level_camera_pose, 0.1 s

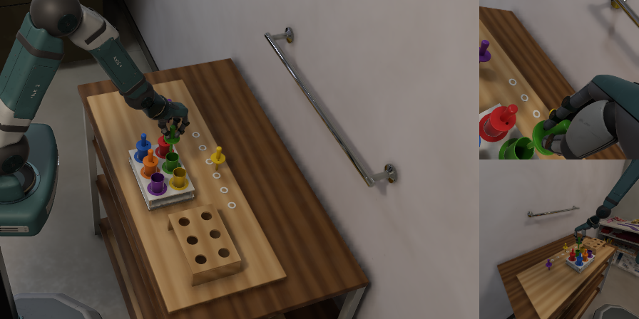R -51 1303 1323, 0 100 1, 79 0 61, 6, tips 15 35 124, 24 54 126, 6 56 126. Base. Camera 2302, 8 72 69, 99 -10 0
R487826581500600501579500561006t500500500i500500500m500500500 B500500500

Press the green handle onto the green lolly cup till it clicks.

R488830580500600501579500561000t501507498i499496499m500497499
